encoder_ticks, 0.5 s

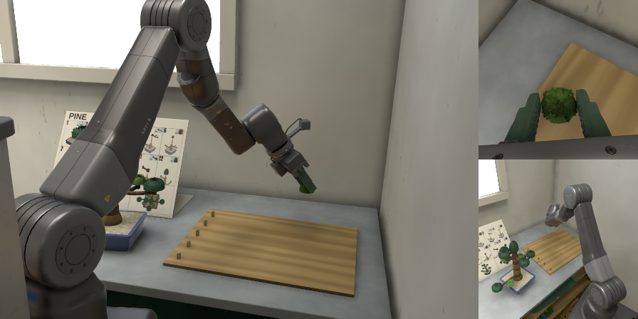R joints 27 52 78 -53 29 -99, 622 -426 145, 26 -56 -79, -91 -42 0, 39. Torso joints 465. Base. Camera -518 -308 555, 95 5 -29, 6 -100 2
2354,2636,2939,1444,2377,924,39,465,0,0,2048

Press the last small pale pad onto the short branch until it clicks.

2288,2470,3154,1422,2281,867,29,465,0,0,2048
